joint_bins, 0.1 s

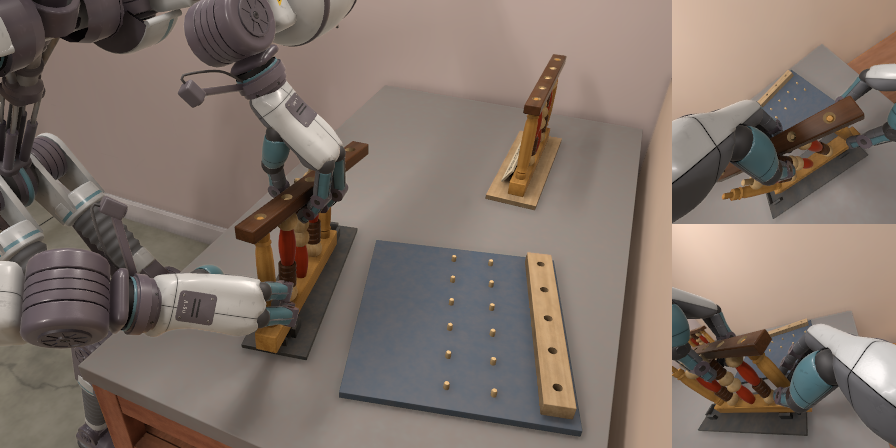R joints 83 76 -64 118 -76 24 -143, 659 -204 118, -8 82 -57, 100 10 0, 20, tips 22 36 154, 30 77 155, 6 76 155. L joints 134 19 -95 110 76 -96 96, 642 -86 184, -20 10 -97, -97 -16 18, 17, tips 22 -37 155, 34 -73 154, 9 -76 155. Torso joints 376. Base. Camera 1012 -674 627, -38 73 -57, 89 46 0

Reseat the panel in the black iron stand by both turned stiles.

128 128 128 128 128 128 128 3 129 133 127 128 125 127 128 125 127 128 128 128 128 128 128 128 4 128 128 128 128 128 128 128 128 128 128 128 128 128
